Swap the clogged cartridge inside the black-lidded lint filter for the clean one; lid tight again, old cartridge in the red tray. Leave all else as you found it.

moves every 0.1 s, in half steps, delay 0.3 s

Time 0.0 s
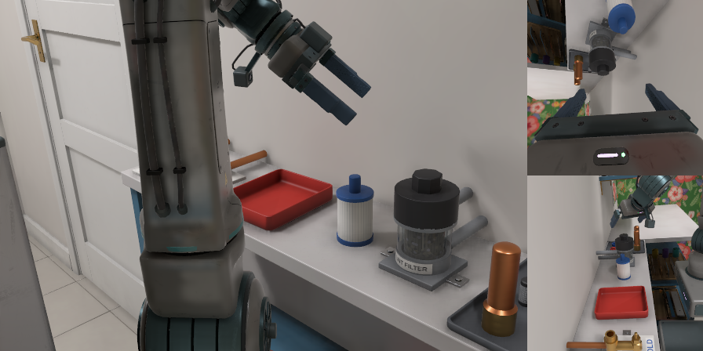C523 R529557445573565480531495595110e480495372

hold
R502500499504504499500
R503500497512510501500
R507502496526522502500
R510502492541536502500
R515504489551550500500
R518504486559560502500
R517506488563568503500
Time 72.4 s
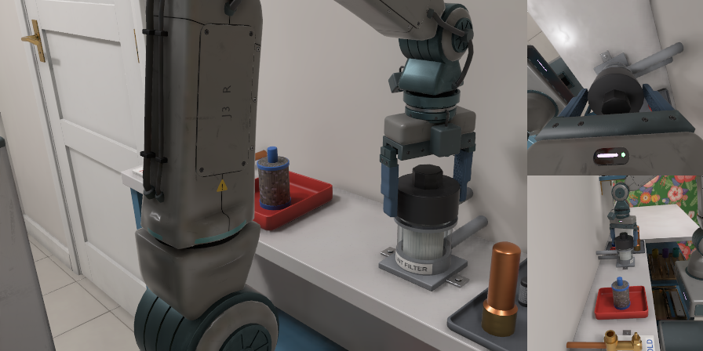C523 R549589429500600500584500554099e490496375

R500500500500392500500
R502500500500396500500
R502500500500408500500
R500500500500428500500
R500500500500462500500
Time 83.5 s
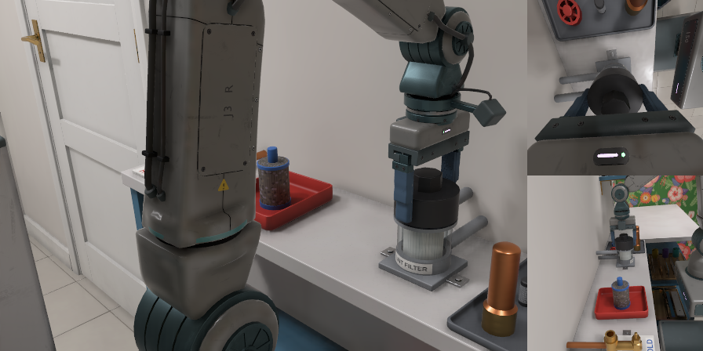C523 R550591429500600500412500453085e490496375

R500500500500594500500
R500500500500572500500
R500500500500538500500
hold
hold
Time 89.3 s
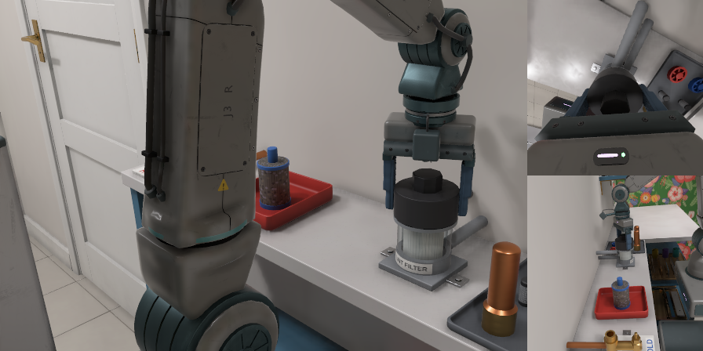C523 R550591430500600500586500449085e490496375

R498500500501594502500
R498500500501580502500
R498500500501566502500
R498500500501554502500
R498500500501550502500
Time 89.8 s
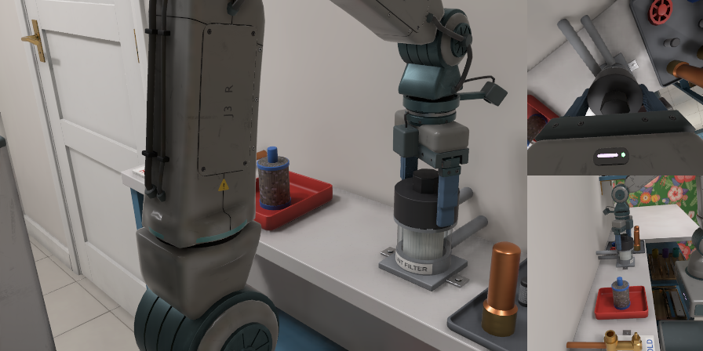C523 R550591429501600500520500402085e490496375

R498500500502548500500
R498500500502544500500
R500500498500542500500
R500500498500530500500
hold
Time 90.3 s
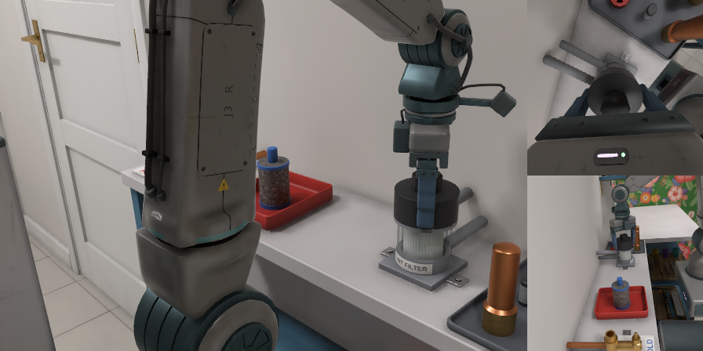C523 R549591429500600500473500404086e490496375

hold
R500500498502510500518
hold
R500498500500506500500
hold
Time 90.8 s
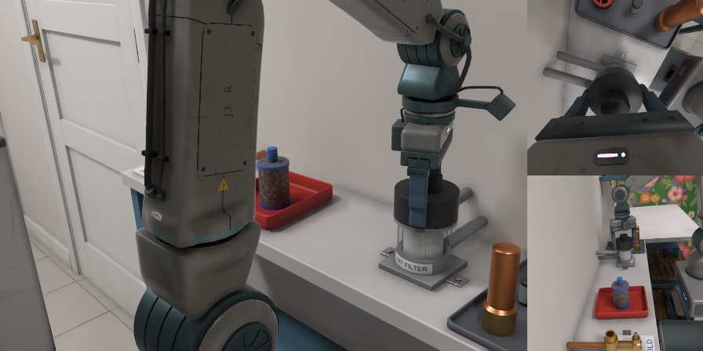C523 R549591430500600500458500409088e490496375

hold
R500492500
R500482500500500500503
R500464500
R502446500500500500505
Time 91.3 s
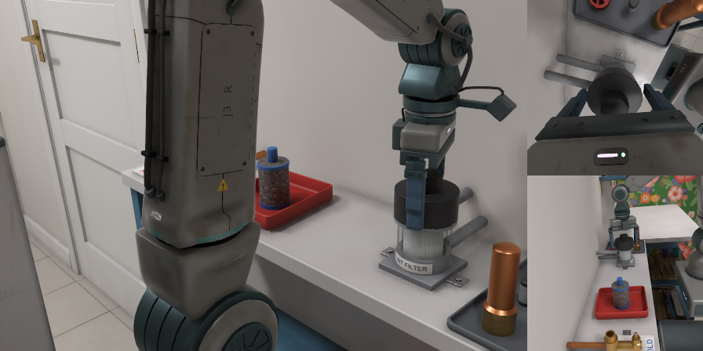C523 R549591429500600500455500411103e490496375

R499432498503496497500
R495424495506488493500
R488424489510474486500
R481432483513460479500
R478442480515452473500
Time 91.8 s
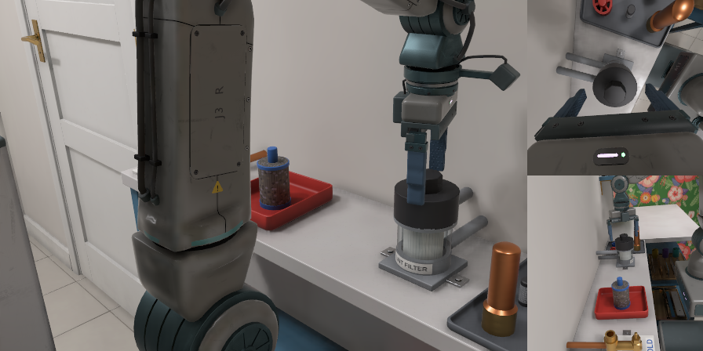C523 R549577429502600502457502410109e484495370

R478452480516452469500
R483466484511462474500
R488478489506476483500
R497490497502488492500
hold
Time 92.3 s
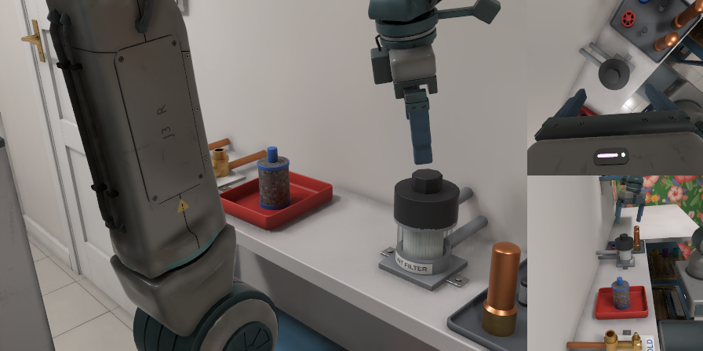C523 R544562425519597517493519402109e469496355

R500498500
hold
hold
hold
hold
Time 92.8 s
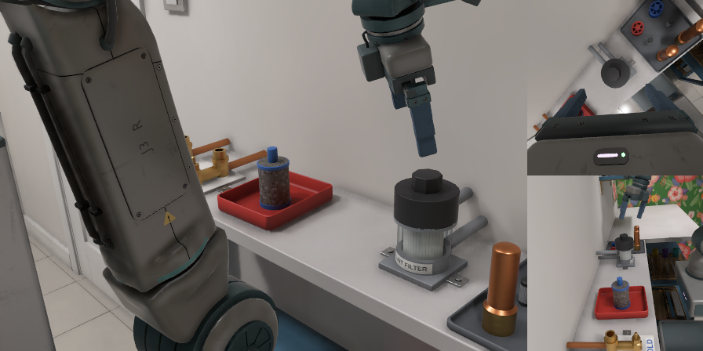C523 R543559423524594522506521402109e465498350

hold
hold
hold
hold
hold
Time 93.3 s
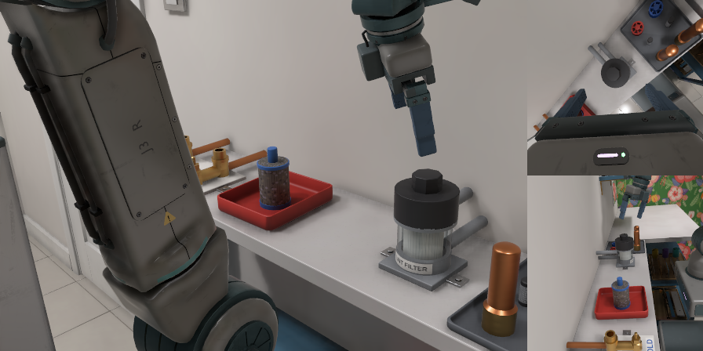C523 R543559423524595522505521402109e465498350

hold
hold
hold
hold
hold
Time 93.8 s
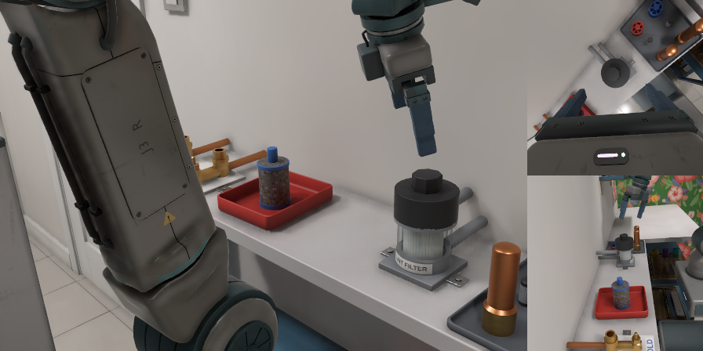C523 R543559423524595522505521402109e465498350

done
